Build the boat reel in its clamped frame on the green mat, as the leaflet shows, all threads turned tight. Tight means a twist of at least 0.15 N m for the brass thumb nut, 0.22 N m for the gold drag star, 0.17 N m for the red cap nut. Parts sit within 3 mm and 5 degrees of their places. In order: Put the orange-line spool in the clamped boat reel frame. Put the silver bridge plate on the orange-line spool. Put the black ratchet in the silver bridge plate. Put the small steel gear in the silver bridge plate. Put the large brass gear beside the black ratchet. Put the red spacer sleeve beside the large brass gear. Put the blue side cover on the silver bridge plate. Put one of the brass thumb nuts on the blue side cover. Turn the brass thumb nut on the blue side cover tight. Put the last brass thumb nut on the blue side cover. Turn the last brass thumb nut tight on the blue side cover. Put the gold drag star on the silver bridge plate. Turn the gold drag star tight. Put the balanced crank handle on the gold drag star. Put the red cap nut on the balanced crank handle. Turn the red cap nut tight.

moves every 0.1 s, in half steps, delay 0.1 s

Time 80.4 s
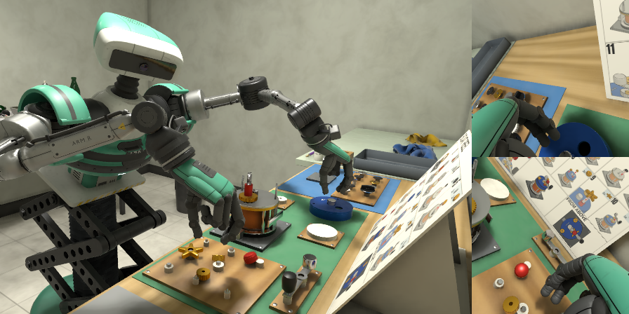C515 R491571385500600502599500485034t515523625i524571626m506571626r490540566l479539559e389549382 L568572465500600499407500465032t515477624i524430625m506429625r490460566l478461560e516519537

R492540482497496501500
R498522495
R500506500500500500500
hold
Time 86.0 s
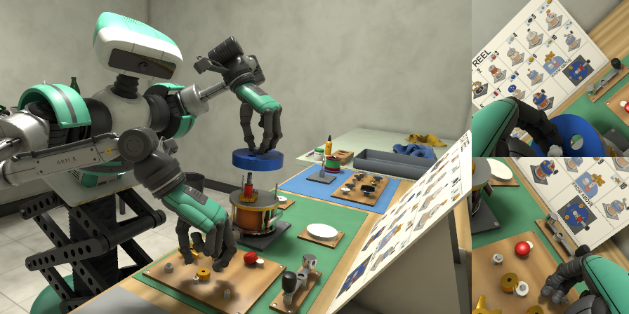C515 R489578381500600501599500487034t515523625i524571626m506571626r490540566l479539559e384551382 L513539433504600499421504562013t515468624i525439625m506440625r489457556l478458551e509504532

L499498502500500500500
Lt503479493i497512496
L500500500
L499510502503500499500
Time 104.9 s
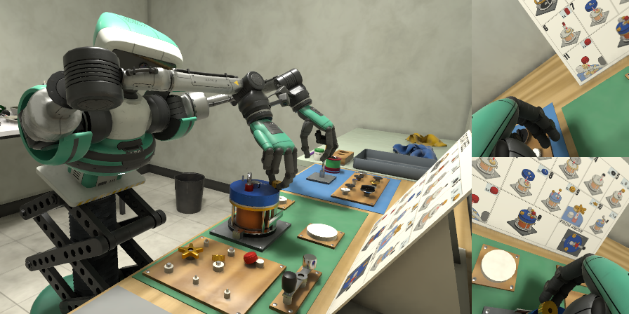C515 R525559431501600502549501413014t514533623i523561624m506564625r490543556l478541551e438509410 L558554483501600499411501545029t515476624i524431625m506431625r490460566l478460559e512521576

R500498496497616501500t505531486
R497500497499598502500t503518494i499494498m500491497
R497500497499560502500t500502500i500499500m500499500
R496500499499528502500t499499500i500501500m500501500e510506530
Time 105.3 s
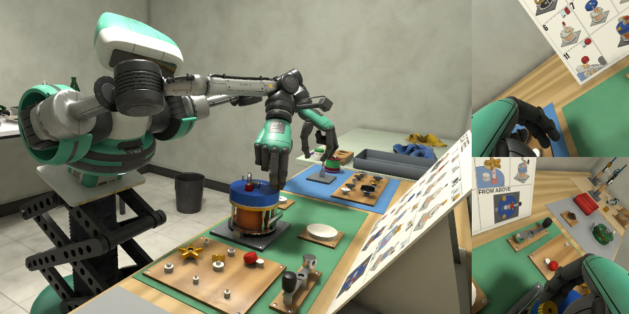C515 R526559430501600501470501405014t515533623i523561624m506563625r490543556l478541551e452514429 L558554483500600499411501545029t515476624i524431625m506431625r490460566l478460559e512521576

Rt499499500i500502500m500502500
Rt500500499i500502500m500502500
hold
R498498499m500499500
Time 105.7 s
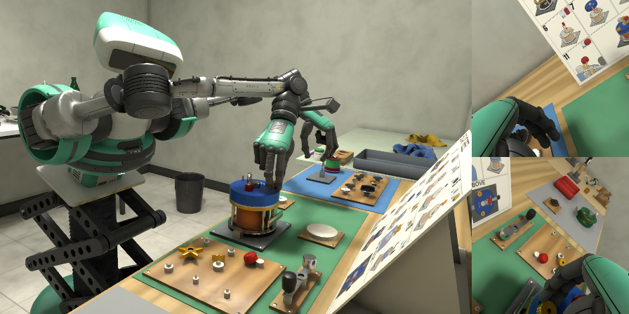C515 R525559430501600501458501409020t514530624i524563624m506565625r490543556l478541551e454514433 L558554483501600499411501545029t515476624i524431625m506431625r490460566l478460559e512521576

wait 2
R498496499t499502499
hold
R500496500
hold
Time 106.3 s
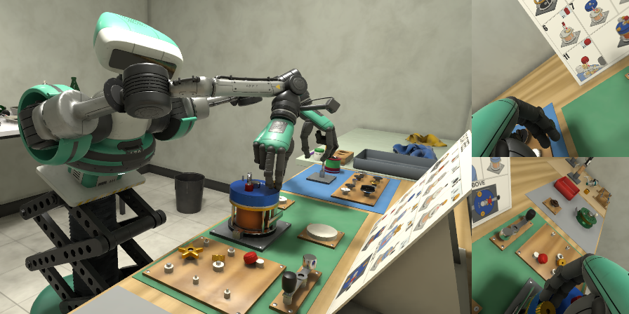C515 R525559430501600501458501409020t514529623i524563624m506564625r490543556l478541551e454514432 L558554483500600499411501545029t515476624i524431625m506431625r490460566l478460559e512521576

Rt501500501i500502501r500498510l501498508
R498500499500496500500t502504500i500499500m500498499r500498509l501498507
R498498499500460500500t502509498i499497499m500495498r500499504l500499503
R498498499501418498500m500496499r500500497l500500498
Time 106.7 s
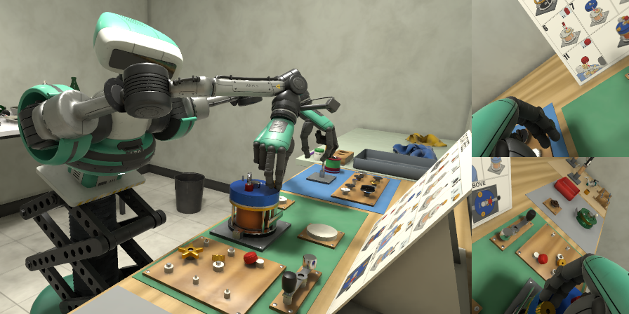C515 R525559430500600501459501409020t514529624i524564625m506564625r490540563l479539557e453514432 L558554483500600499411501545029t515476624i524431625m506431625r490460566l478460559e512521576

R496498499501398498500t500505499i500498500r500500497
R498496499500394500500t500503499i500500501m500498500r500500497l501501498
R500496500500394500500t499501500m500499500r500501498l500501498
R499498502500394500500t498501500i500501500m500501500l500501499
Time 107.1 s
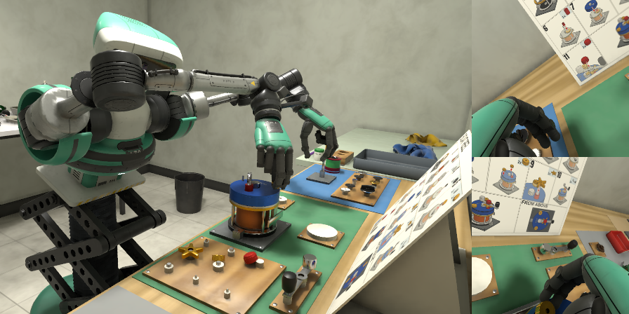C515 R525559430500600501527501404018t516530624i523563625m506562624r490540560l479540555e442509415 L558554483501600499411501545029t515476624i524431625m506431625r490460566l478460559e512521576

R497498501500392500500t498500500r499501501l500500501
R500498500500392500500t498499500r500500502e438528433
R500500500502394501500r500499503l500499502
R500500500502394501500m500499500r500499503l500499502
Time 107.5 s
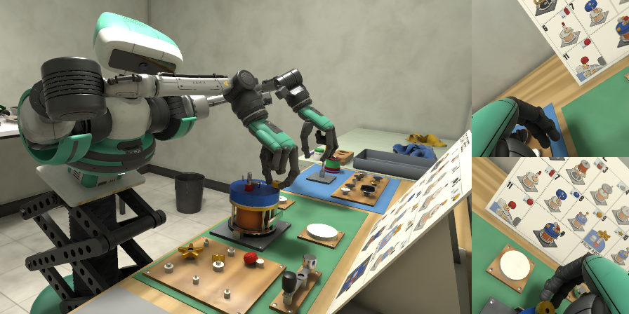C515 R525559430499600500588501453020t515529624i523564625m506564625r490541560l479540555e429513399 L558554483500600499411501545029t515476624i524431625m506431625r490460566l478460559e512521576

R500500500503396499500t501500500
R498500499503398499500t501499501i500502501m500502501r500500502l500500502
R499500497500396500500r500500502e519546501
R500500500500394500500i500501500m500503500r500500502l501500502
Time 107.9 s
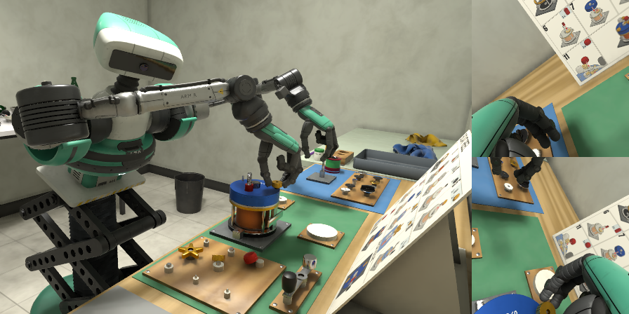C515 R525558431499600500596500529021t515529624i523564625m506564625r490540563l478539557e425524393 L558554483501600499411501545029t515476624i524431625m506431625r490460566l478460559e512521576

R500500500500394500500m500501500r500500502
R500502500500394500500t500503500i500497500m500498500r500500502l501500502e572516557
R500502500500404500500t500506500i500496500m500495500
R500500500500416500500t500506500i500495500m500495500
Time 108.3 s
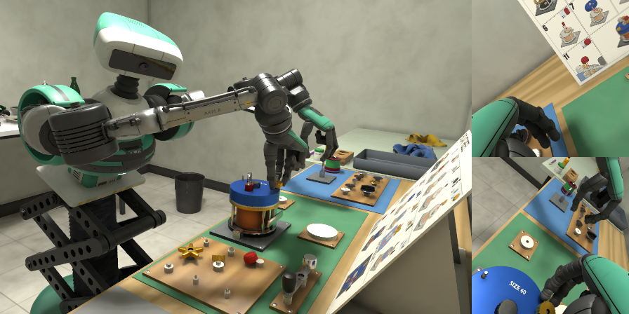C515 R525559430500600500547500588023t515528625i523565625m506566625r490540565l479539559e437531400 L558554483501600499411501545029t515476624i524431625m506431625r490460566l478460559e512521576

R500500500499428502500t500501500i500495500m500494500
R501500503497460501500t501513495i499495498m500495497r500500499l500500499
R499500502497496501500t502526490i498489496m500490495r500500497l500500497
R499500497498536499500t502533486i498489495m499490494
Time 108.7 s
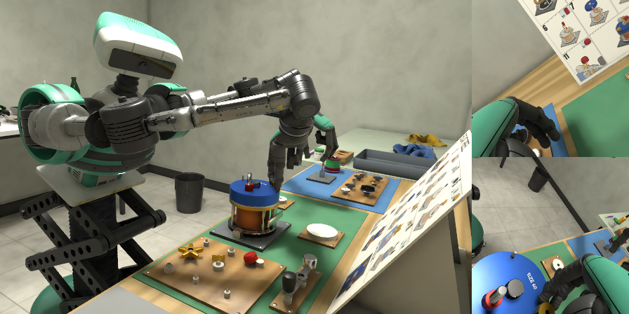C515 R525559431500600501499499600017t516529625i524560626m506561626r490540566l479539560e450529416 L558554483500600499411501545029t515476624i524431625m506431625r490460566l478460559e512521576

R500498500498568499500t502534485i498487495m499488494r500500497e437508414
R499496502498584499500t502531487i498488495m499488494r500500497l501501498
R499498502498598499500i498487495l501501498
R499496502499608497500t502530487r500500497l501501498e420478440
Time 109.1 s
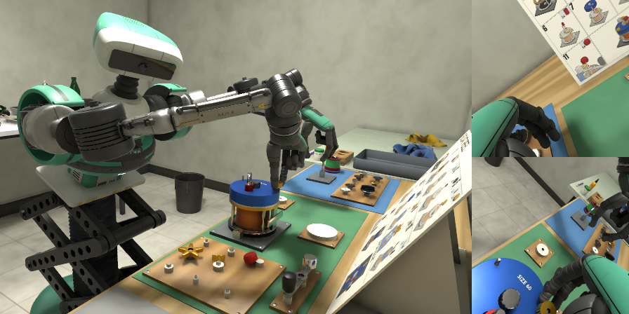C515 R525559430499600500540500592014t516532624i524560625m505561625r490540562l479540557e439530402 L558554483500600499411501545029t515476624i524431625m506431625r490460566l478460559e512521576

R499496502501608498500t502533485i498486495m500487494r500500497l500500498
R501496503503604499500
R501496503503602499500t503532486r500501497l500500498e475452497
R502496501501602498500
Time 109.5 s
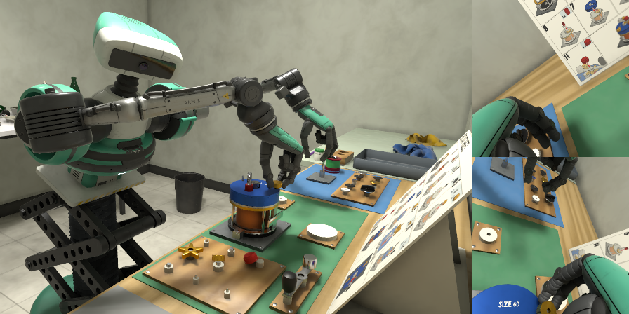C515 R525559430499600500593501536014t515532624i525560625m506562625r490540559l479540554e425524393 L558554483500600499411501545029t515476624i524431625m506431625r490460566l478460559e512521576

R502496501500604500500t504530487i497488495l500501498e517446528
R502496501500610500500t504529487m499487494r499501498
R500498500500616500500t504528488e550454560
R501498498500618500500i497489496r499501499l500501499
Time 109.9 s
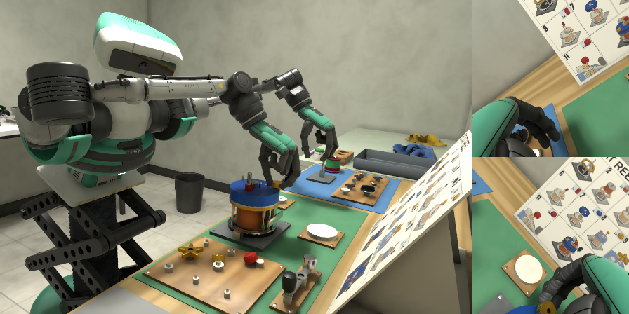C515 R525559431500600501591501459014t514532624i524560625m506562625r490541557l479541552e428514398 L558554483501600499411501545029t515476624i524431625m506431625r490460566l478460559e512521576

R501498498500618500500i497488495r500502499e571480583
R499498497500618500500t503529487i497487495
R499498497499618502500
R499498497499616502500t503531487i498486495
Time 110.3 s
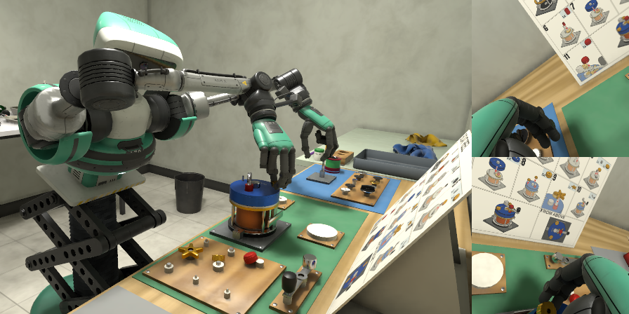C515 R525559431502600502527501404014t515532624i523561625m505562625r490543556l478542551e442509415 L558554483501600499411501545029t515476624i524431625m506431625r490460566l478460559e512521576

R496498499500594500500t501516495i499493498m500493497
R494498498500556500500t501500500i500501500m500499500e529512552
R496498499502524501500t500499500m500501500
Rt500499500i500502500m500502500
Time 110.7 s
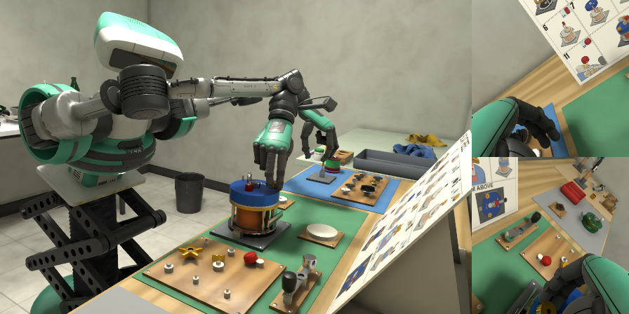C515 R525559430502600500461501408016t515531625i523561625m505561625r490543555l478542551e453514430 L558554483500600499411501545029t515476624i524431625m506431625r490460566l478460559e512521576

Rt500500499i500502500m500503500
Rt500500499i500503500
Rt500500499m500501500
Ri500501500
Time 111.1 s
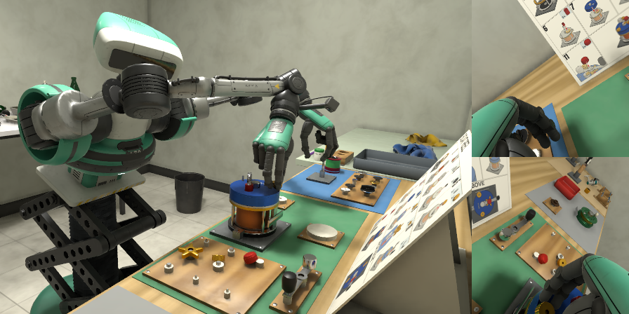C515 R525559430502600501458502409021t515528624i523564625m505564625r490543555l478542551e453514431 L558554483501600499411501545029t515476624i524431625m506431625r490460566l478460559e512521576

Ri500499500
R500500500
hold
R499500502
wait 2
R500498500499456502500r500499501
R500498500497412501500
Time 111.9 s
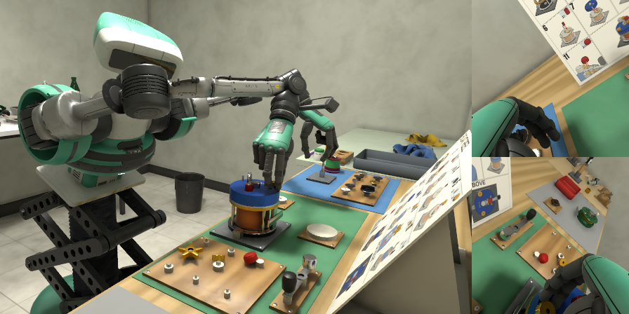C515 R525559430501600501459502409021t515528624i523564625m505564625r490543555l478542551e453515431 L558554483500600499411501545029t515476624i524431625m506431625r490460566l478460559e512521576

R498496499498396499500
R497498501500394500500t500499500i500501500r500500503l500499501e438480416
R499498502502394501500m501501500r500500503l501497503
R499498502502394501500r500500503
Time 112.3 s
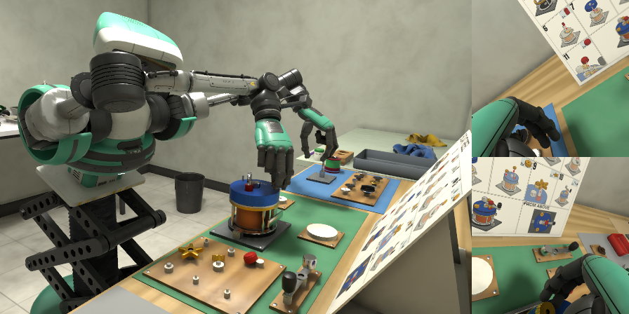C515 R525559430500600500529500404021t516528624i523564625m505564625r490542557l478542551e442509415 L558554483500600499411501545029t515476624i524431625m506431625r490460566l478460559e512521576

R499500502500394500500i500501500r500500503l501499505
R497500501500394500500r500498505l500500504
R498500499502394501500t500501500r500498505l500500504e449540444
R500500500502394501500l500500503
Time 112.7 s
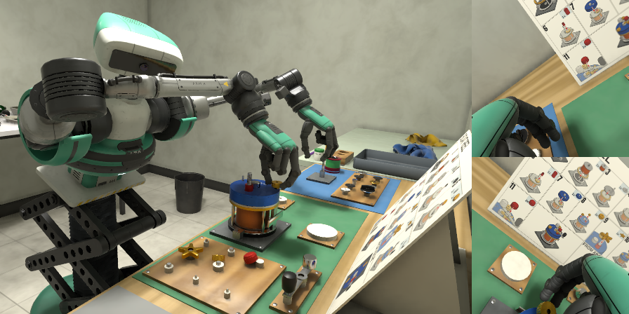C515 R525559431499600500589501455023t515527624i523565625m506565625r490542561l479540556e429514399 L558554483501600499411501545029t515476624i524431625m506431625r490460566l478460559e512521576

R501500498503396499500r500500502
R501500498502398501500
R501500498502396501500r500500501
R500502500502394501500e543538521
